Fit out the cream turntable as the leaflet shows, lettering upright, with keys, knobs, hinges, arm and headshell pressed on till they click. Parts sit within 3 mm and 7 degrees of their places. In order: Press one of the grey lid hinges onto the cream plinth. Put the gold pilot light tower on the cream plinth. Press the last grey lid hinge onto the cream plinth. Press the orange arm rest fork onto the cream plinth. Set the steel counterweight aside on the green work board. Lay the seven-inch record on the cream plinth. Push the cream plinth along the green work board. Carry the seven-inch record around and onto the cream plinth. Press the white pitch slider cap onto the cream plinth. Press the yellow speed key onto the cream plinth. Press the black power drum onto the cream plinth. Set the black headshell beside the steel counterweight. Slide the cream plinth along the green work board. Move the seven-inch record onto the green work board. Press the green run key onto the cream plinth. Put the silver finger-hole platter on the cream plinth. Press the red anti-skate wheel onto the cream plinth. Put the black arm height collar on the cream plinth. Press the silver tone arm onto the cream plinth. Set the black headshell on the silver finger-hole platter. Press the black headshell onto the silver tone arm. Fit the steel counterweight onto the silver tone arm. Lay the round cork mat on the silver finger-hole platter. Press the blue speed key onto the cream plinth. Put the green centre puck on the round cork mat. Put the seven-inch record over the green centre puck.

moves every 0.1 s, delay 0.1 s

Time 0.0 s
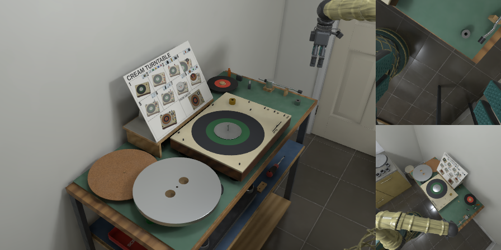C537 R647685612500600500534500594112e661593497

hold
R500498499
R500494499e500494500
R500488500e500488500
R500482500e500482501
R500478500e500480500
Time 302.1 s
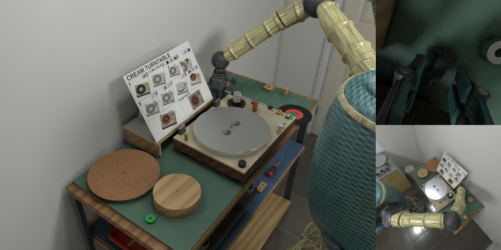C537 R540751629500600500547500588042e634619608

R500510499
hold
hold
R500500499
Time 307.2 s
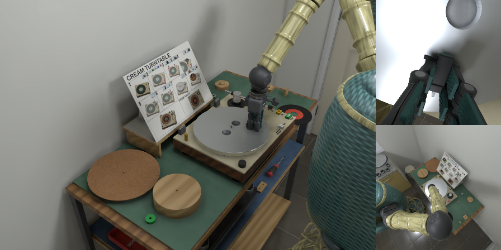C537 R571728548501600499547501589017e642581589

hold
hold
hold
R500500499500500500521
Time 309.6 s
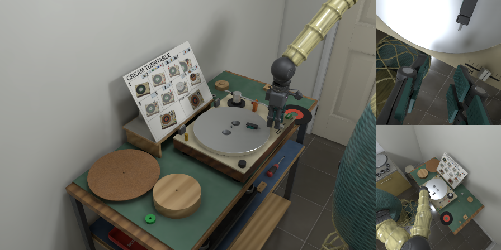C537 R591713533501600499547501588038e671577574

B437500499
B440500499
B446500499
B454500499
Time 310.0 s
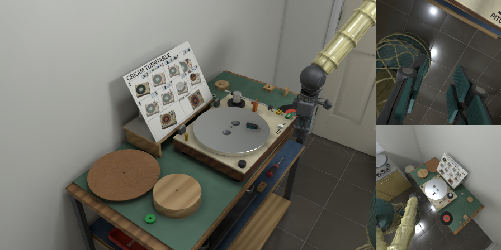C537 R612712517500600499547501588038e693577558

B465500500
B478500500
hold
hold
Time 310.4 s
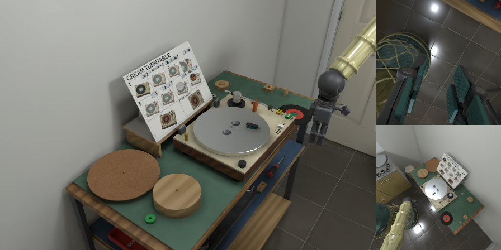C537 R623712508500600499547501588038e705577548

hold
hold
hold
hold
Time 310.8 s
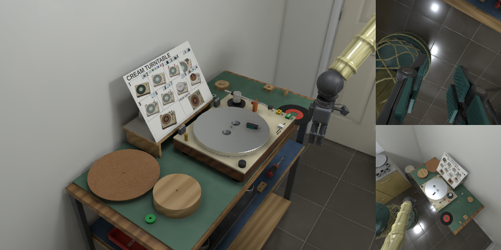C537 R622713509501600499547501588038e705577548

hold
R496488503500500499500
R490478507499500498500
R474484518498500496500e491508506
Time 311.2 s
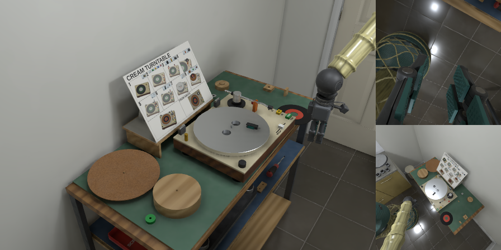C537 R621709510501600499547501588038e706576547

R459498529496500493496e470518511
R451506536495500491500e458522511
R450506536496499491500e455523509
R452503533496499492500e454523507
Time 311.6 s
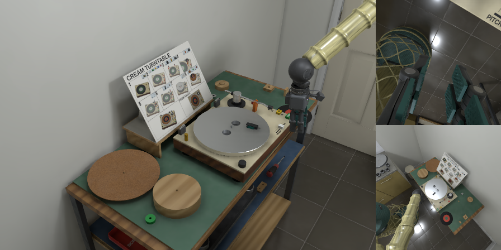C537 R604708523512599493547501588034e696582551

R453503533496500492500e453523504
R452504535496500492500e452525501
R451505536496500492500e451527499
R454505533497500492500e452529497
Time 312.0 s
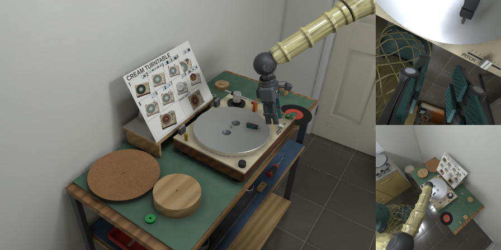C537 R583709538525596486547501588034e676593553

R460508528497500493500
R475515517
R490520507500499499500
R499514502
